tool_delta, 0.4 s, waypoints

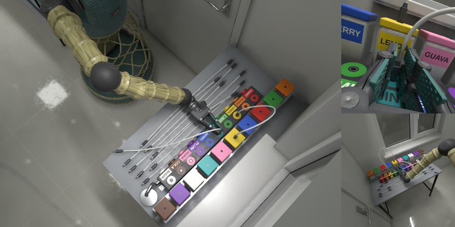R 186 1531 428, 70 0 -71, -71 -1 -70, 14. Base. Camera 1630, -2 95 32, 100 2 0

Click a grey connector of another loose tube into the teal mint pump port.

R502500500500500500486 B499500500
